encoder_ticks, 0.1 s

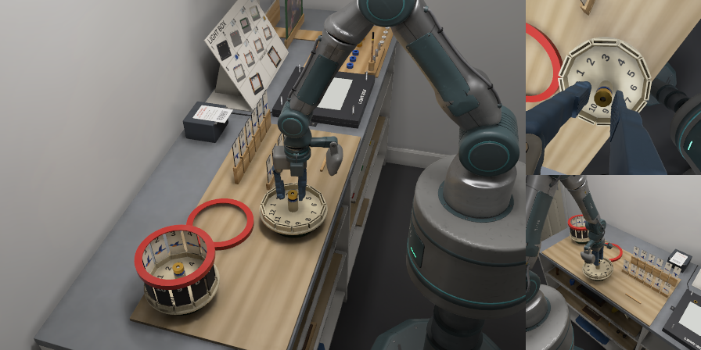R joints 14 30 124 0 25 -101, 456 -108 115, 0 0 -100, -100 6 0, 36. Torso joints 260. Base. Camera 455 1032 1175, 6 -75 -65, -100 -2 -7
2210,2394,3461,2048,2335,900,36,260,0,0,2048

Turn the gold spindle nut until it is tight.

2214,2397,3454,2044,2340,745,36,260,0,0,2048
